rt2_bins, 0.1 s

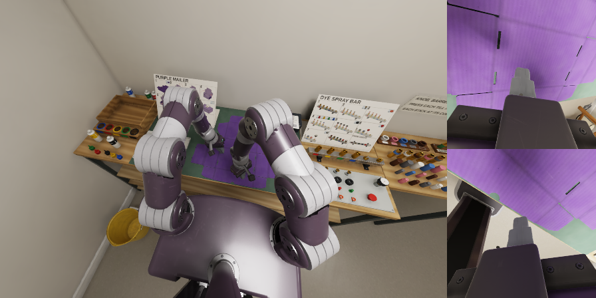R 323 -24 938, -5 -15 -99, 76 -65 6, 0. L 458 109 934, 9 -38 -92, 1 -92 38, 0. Base. Camera 11 14 1683, 52 10 -85, 19 -98 0

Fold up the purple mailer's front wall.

0 119 129 123 125 131 151 255 132 116 119 124 127 128 255 128 128 128
